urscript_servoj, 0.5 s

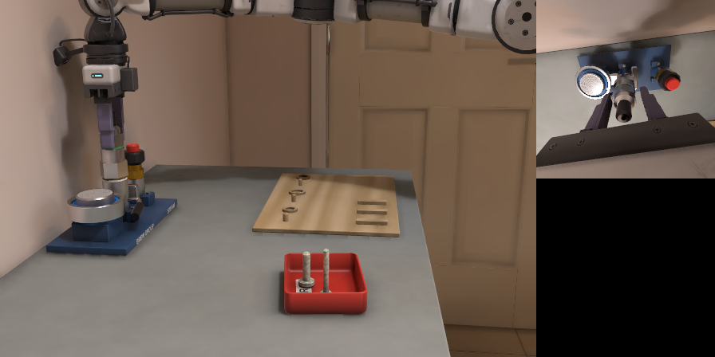R joints 25 96 -94 59 -82 89 -153, 899 55 156, 0 1 -100, 12 -99 -1, 50. Torso joints 659. Base. Camera 474 1038 360, 16 -95 -26, -99 -16 -2
servoj([0.4329, 1.6839, -1.6483, 1.0290, -1.4284, 1.5561, -2.6675])
rq_move(140)
set_torso([0.659])
set_base([0.000, 0.000, 0.0000])

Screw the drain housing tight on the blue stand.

servoj([0.4317, 1.6832, -1.6481, 1.0264, -1.4278, 1.5567, -2.6775])
rq_move(232)
set_base([0.000, 0.000, -0.0001])
